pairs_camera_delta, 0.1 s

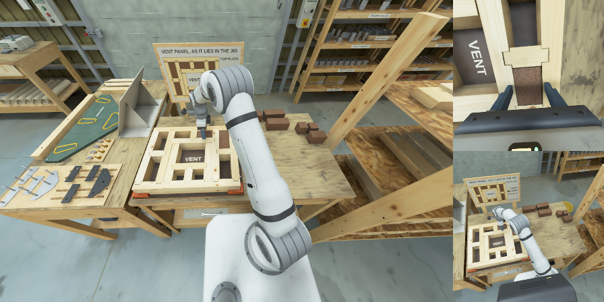R -129 -107 876, 1 62 78, -4 -78 62, 66. Base. Head -2 52. Camera 718, 0 -62 -79

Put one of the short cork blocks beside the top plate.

position x=+4 y=-8 z=-7 rotation rx=+0.1 ry=+0.0 rz=+0.0 grip=+1 | base forward=+0 left=+0 turn_left=+0.0 | head pan=+0.0 tilt=-0.2
